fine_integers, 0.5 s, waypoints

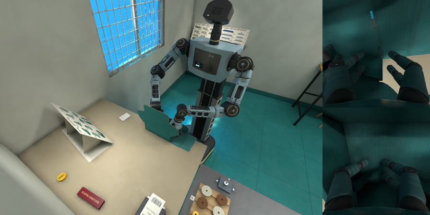R 492 -110 817, 0 -1 -100, -20 98 -1, 27, tips 19 -23 130, 19 20 130, -19 20 130, -19 -20 130. L 482 43 852, 25 -9 -96, 4 100 -9, 52, tips 19 34 131, 19 -34 131, -19 -34 132, -19 34 131. Base. Camera 1019 455 1711, -53 -52 -67, -70 72 0
49245,-10959,81655,-3107,31239,-122,2655,1881,-2273,13014,1857,2003,12957,-1857,1998,12964,-1857,-1990,12999,48225,4343,85242,407,28806,-1309,5176,1874,3380,13103,1857,-3415,13059,-1857,-3399,13161,-1857,3389,13054,0,0,0

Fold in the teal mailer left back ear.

49104,-10879,81049,-3041,31260,-63,2875,1881,-2323,13096,1857,2199,13031,-1857,2257,13029,-1857,-2199,13063,48049,3792,89217,-168,28831,-1262,5215,1874,3341,13106,1857,-3449,13062,-1857,-3599,13061,-1857,3420,13057,0,-14,0
